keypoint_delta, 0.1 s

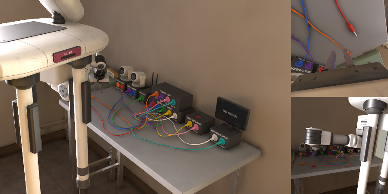R -240 791 1887, -7 93 36, -98 0 -19, 26. Base. Camera 1729, 2 40 92, 100 -6 0

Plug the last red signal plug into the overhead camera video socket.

R481515480479499504485499485 B500500500
